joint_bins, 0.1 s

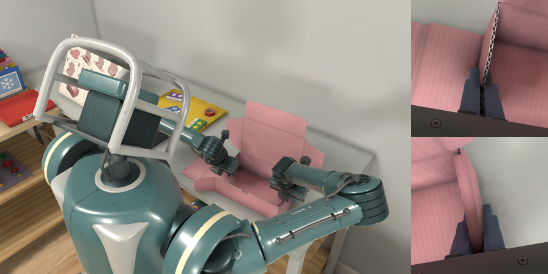R joints 105 34 -126 104 -113 51 76, 530 -155 29, 44 3 -90, 9 -100 1, 10. L joints 81 28 -97 108 -134 81 91, 500 77 32, 53 5 -85, 8 -100 0, 2. Torso joints 328. Base. Camera -253 -480 882, 60 53 -60, 65 -76 -2

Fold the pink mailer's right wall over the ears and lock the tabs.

128 128 128 128 128 128 128 18 128 128 128 128 128 128 128 40 128 128 128 128
